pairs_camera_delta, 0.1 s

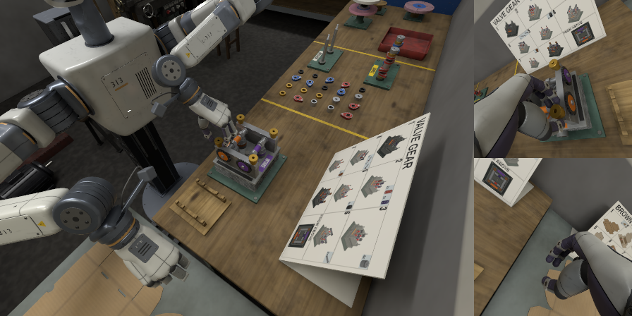R -138 225 492, 6 59 80, 83 43 -37, 24, tips 15 27 124, 23 66 126, 7 67 125, -9 40 66, -21 39 59. L -54 -53 656, 6 60 80, -96 -19 22, 28, tips 15 -26 125, 24 -68 126, 6 -69 126, -10 -40 66, -22 -39 59. Camera 657, -6 -59 -80

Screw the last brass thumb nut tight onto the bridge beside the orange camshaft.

R: position x=+0 y=+0 z=+0 grip=+1 thumb thumb_x=+0 thumb_y=+0 thumb_z=+0 index index_x=+0 index_y=+0 index_z=+0 middle middle_x=+0 middle_y=+0 middle_z=+0 little little_x=+0 little_y=+0 little_z=-1 | L: position x=-1 y=+0 z=+0 rotation rx=-0.9 ry=-16.0 rz=-21.1 grip=-8 thumb thumb_x=+0 thumb_y=-6 thumb_z=+0 index index_x=+0 index_y=+7 index_z=+0 middle middle_x=+0 middle_y=+5 middle_z=+0 ring ring_x=+0 ring_y=+0 ring_z=+0 little little_x=+0 little_y=+0 little_z=-1
